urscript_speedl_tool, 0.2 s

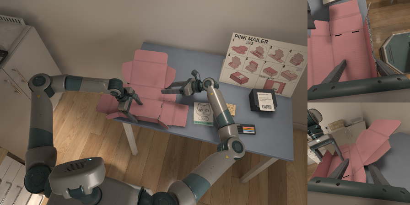R 44 1129 763, -85 46 26, 46 39 80, 76. L -124 1188 642, 34 94 -3, -23 6 -97, 100. Base. Camera 1207, -2 86 51, 100 3 0

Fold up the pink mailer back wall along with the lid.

speedl(in_tool([0.013, -0.056, -0.009, 0.02, -0.07, -0.38]), a=5) # right
rq_move(105) # right
speedl(in_tool([0.002, 0.001, 0.001, 0.00, 0.00, 0.00]), a=5) # left
rq_move(55) # left
set_base([0.000, 0.000, 0.00])
